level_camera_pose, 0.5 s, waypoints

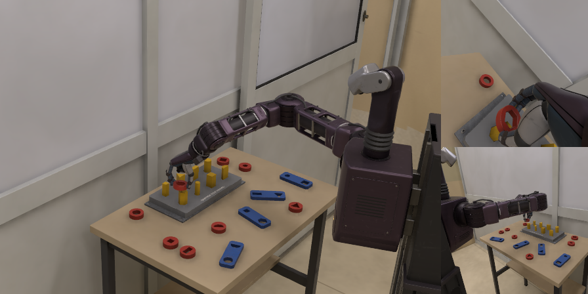R -75 950 1661, 1 100 0, -90 1 43, 38, tips 13 12 104, 20 63 105, 6 63 105, -8 33 51, -18 33 46. Base. Camera 1051, 2 44 90, 100 -5 0
R481738665501600500410501543038t500500500i500500500m500500500r500500500l500500500 B500500500

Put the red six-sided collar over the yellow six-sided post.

R483739668502600501410501544024t501511499i499494499m500495499r500501498l500501497
